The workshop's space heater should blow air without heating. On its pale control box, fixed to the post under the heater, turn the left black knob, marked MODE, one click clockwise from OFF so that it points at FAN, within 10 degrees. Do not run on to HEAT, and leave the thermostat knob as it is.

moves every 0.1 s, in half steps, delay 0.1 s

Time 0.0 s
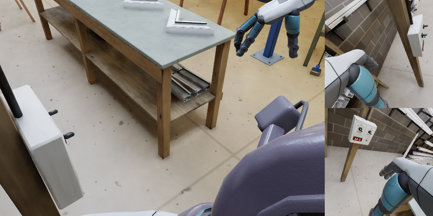C542 R572600417500600500401500511119t521486652i530630654m506630655e695596446 L491580268500600500599500488119t521514652i530370654m506370654e566582176

hold
R493508497497500503500t500503501i500497501m500496500
R478520492494500508500t500507501i500493501m500493500
R457536486487500516500t500510501i500490501m500490500
R439546480483498525500t500511500i500490500m500489500
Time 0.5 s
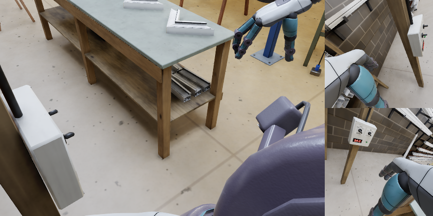C542 R569602416497600497401497511113t521491653i530624655m506625654e694599447 L491580267500600500599500488119t521514652i530370654m506370654e566582176

R426554474479498529500t500510500i500490500m500489500
R417556472478498531500t500511500i500490500m500489500
R413552468478498531500t500511500i500489500m500489500
R411548464478498534500t500511500i500490500m500489500
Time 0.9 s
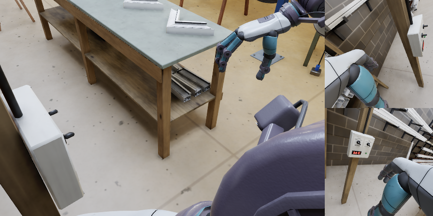C542 R556611412480597485402482512089t521503653i530612655m506613654e686620451 L491580268500600500599500488119t521514652i530370654m506370654e566582176

R409542463478500534500t500511500i500490500m500489500
R406540463477500532500t500511500i500490500m500489500
R404536466477498532500t500510500i500489500m500489500
R402534465477498535500t500509500i500495500m500495500
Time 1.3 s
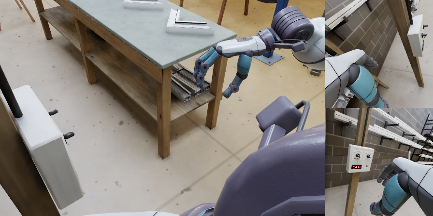C542 R537619404460587470408463515062t521516653i530600655m506599655e676640450 L491580267500600500599500488119t521514652i530370654m506370654e566582176

R402532462477500535500t500502500i500495500m500495500
R402528460477500532500t500502500
R402524460477498532500i500497500m500499500
R400520461478498534500t500509499i500493499m500497499
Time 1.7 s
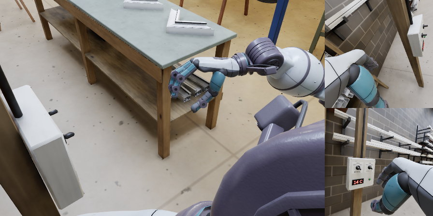C542 R514625395441567455420445522048t521523653i530592655m506591655e662662444 L491580268500600500599500488119t521514652i530370654m506370654e566582176

R400518461478500534500t500502500i500499500m500499500
R399514460477500532500i500501500
R399510457475500534500m500501500
R400508455475500534500m500501500
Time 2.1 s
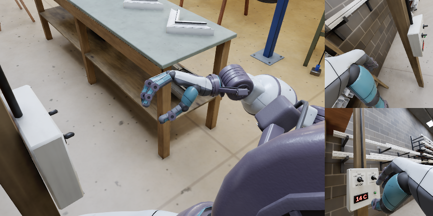C542 R493627386430545445433433531043t521526653i530590655m506590654e644683431 L491580268500600500599500488119t521514652i530370654m506370654e566582176

R400502455477500532500
R401498454477500532500 L500500500
R407492456479500532500
R419490458480500528500
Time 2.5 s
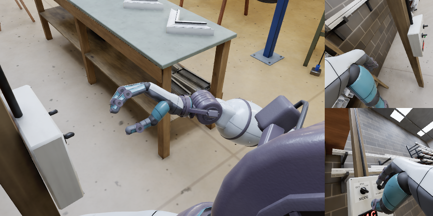C542 R476626378423522440446426541045t521526653i530591655m506591654e627694414 L491580268500600500599500488119t521514652i530370654m506370654e566582176

R435486469484502523500
R456488475487502516500
R476492486492502509500
R489496494496500505500
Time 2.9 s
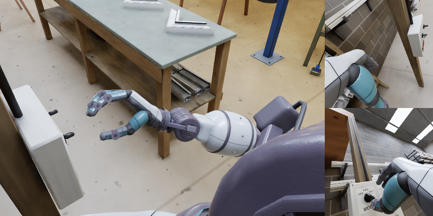C542 R461623371421502438459424550045t521526653i530591655m506591654e615691409 L491580268500600500599500488119t521514652i530370654m506370654e566582177

hold
hold
hold
hold
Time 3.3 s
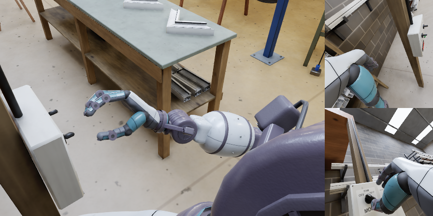C542 R461622370421500438460423551045t521526653i530591655m506591654e614689409 L491580268500600500599500488119t521514652i530370654m506370654e566582176

R497500497t500501500i500499500
R486500489t500504500i500495500m500497500
R472500480t500505500i500494500m500495500
R460498470t500505500i500494500
R455498466t500504500i500494500m500495500
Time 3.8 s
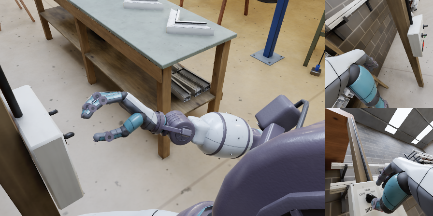C542 R459622369421500438460424551041t521528653i530588655m506590654e612689407 L491580268500600500599500488119t521514652i530370654m506370654e566582177

R457500468t500504500i500494500m500495500
R466500475t500504500i500494500m500495500
R477498484t500504500i500494500m500495500
R486500489t500504500i500494500m500495500
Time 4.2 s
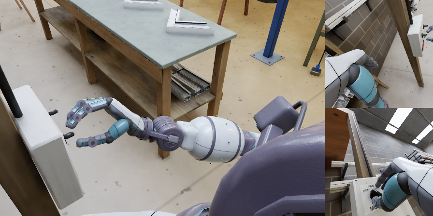C542 R450622362421500438460423551027t522533653i530580655m506582654e604686403 L491580268500600500599500488119t521514652i530370654m506370654e566582177

R493500497t500504500i500494500m500495500
Rt500504500i500494500m500495500
Rt500505500i500499500m500495500
R498500499t500505500m500495500
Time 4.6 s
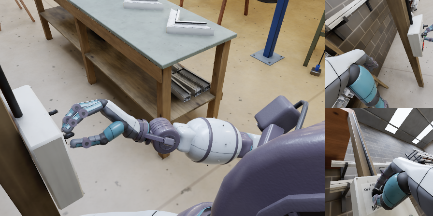C542 R448622361421500438460424551016t522538653i530573655m506576654e602685401 L491580268500600500599500488119t521514652i530370654m506370654e566582176

Rt500505500i500500499m500495500
Rt499505500m499500500
Rt499505500m500501500
Rt500505500
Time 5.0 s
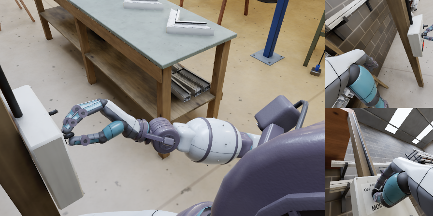C542 R448622361421500438460423551009t522544653i530573655m506573655e602685401 L491580268500600500599500488119t521514652i530370654m506370654e566582177

R500500500t501505498i500496499m500496499
Rt502514495i500489497m500492497
Rt503523491i500483494m501489496
Rt503525490i499483493m501490495
Ri499483493m501489495
Rt503525490
Rm500490496
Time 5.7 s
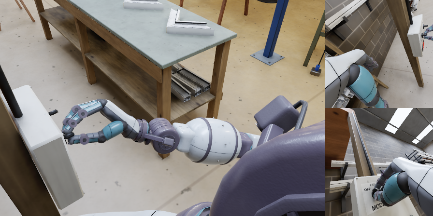C542 R447622361421500438460423551004t522547653i530571654m506572654e602685401 L491580268500600500599500488119t521514652i530370654m506370654e566582177

R500498497495498496500
R501496496488498490500
R501498496480500484500e475594365
R501500496472500477500e469594337
R500502497469500475500e470564353
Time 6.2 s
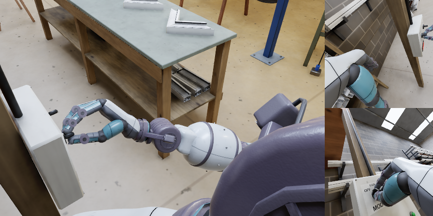C542 R448622361422500438457428554004t521547653i530571654m505572655e600695389 L491580268500600500599500488119t521514652i530370654m506370654e566582176

R501502498466502472500e472538378
R501502498458502466500e473522396
R500502500450502460500e474508417
R500502500450502460500e477496448
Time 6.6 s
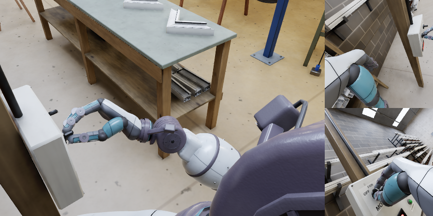C542 R447621361422500438444455569004t521547653i530571654m505572655e594704365 L491580268500600500599500488119t521514652i530370654m506370654e566582177

R500502500455502464500e482488481
R502502501464502471500e489486504
R502502501473500479500e493486518
R500502500487500487500
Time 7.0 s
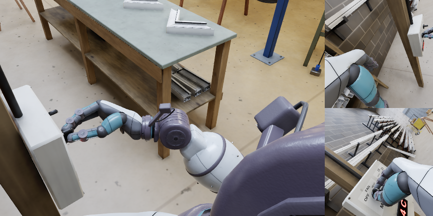C542 R447621361421500438438492578004t522547653i530571654m505572655e590702359 L491580268500600500599500488119t521514652i530370654m506370654e566582177

hold
R501502498
L500500500
hold
R503502500t501513496i500492497m501495498e504500511
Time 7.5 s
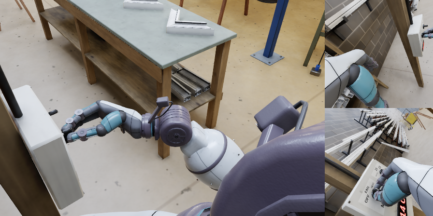C542 R447621361421500438438500579004t522547653i530571654m505572655e590700360 L491580268500600500599500488119t521514652i530370654m506370654e566582177

Rt500501500i500499500m500499500e508500522
R505502504t500499500i500501500m500501500e510500529
R506502505e512500530
R512502510t500500499i500500499m500501499e515502530
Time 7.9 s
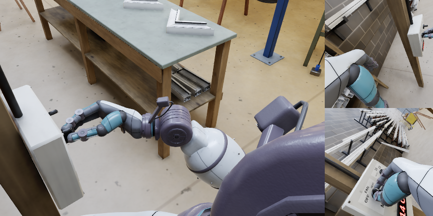C542 R447622361421500438438500579006t522546653i530572655m506573655e591700364 L491580268500600500599500488119t521514652i530370654m506370654e566582176

R525500517t500500499i500501500e519508528
R542500534t500495500i500505500m500505500e528516533
R559500548t500490500i500509500m500507500e539522541
R570498559t500488500i500511500m500510500e548522552
